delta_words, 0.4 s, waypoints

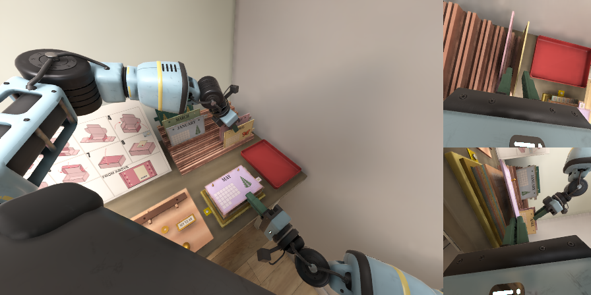R 91 454 206, -58 4 82, -3 -100 3, 3. L 48 388 477, 40 87 30, 56 3 -83, 22. Base. Head 22 47. Camera 515, 0 73 68, 100 0 0

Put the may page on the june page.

R down 5 away 1 tipnear 4 tipright 3 open 15 L down 16 tipaway 0 close 22 B500500500 E499500
